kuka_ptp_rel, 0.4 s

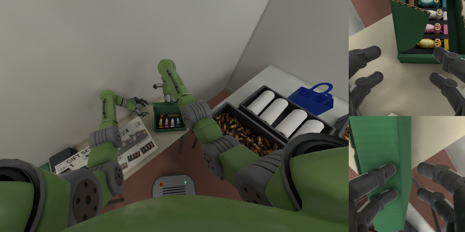R joints -18 37 38 23 42 -122 61, 635 -11 1026, 0 1 -100, 100 0 0, 25, tips 18 -20 146, 18 21 147, -18 21 147, -18 -21 146. L joints 16 19 41 24 80 -110 17, 613 163 956, 11 -70 -71, -99 -3 -12, 62, tips 18 39 147, 18 -39 147, -18 -39 147, -18 39 147. Torso joints 825. Base. Head -5 58. Camera 105 -4 1657, 52 -5 -85, -9 -100 0

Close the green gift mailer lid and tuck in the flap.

R: PTP_REL {A1 -0.93, A2 -9.77, A3 5.19, A4 4.10, A5 -0.21, A6 0.46, A7 0.67}
R: GRIP(26.0)
L: PTP_REL {A1 -0.11, A2 1.39, A3 -1.36, A4 -0.60, A5 -0.30, A6 0.51, A7 -0.45}
L: GRIP(62.6)
